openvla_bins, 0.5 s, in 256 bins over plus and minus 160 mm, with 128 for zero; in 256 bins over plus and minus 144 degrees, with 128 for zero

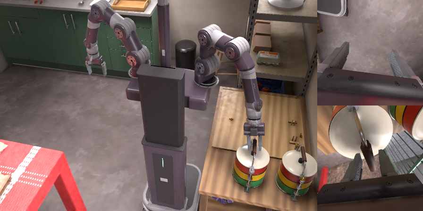R 469 206 1484, 10 96 27, 94 -1 -35, 40. L -395 -213 1964, 5 74 67, -96 -15 24, 94. Base. Camera 1396, -5 -74 -67

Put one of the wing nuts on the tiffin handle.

128 118 120 128 128 128 108 128 128 128 128 128 128 255 128 128 128
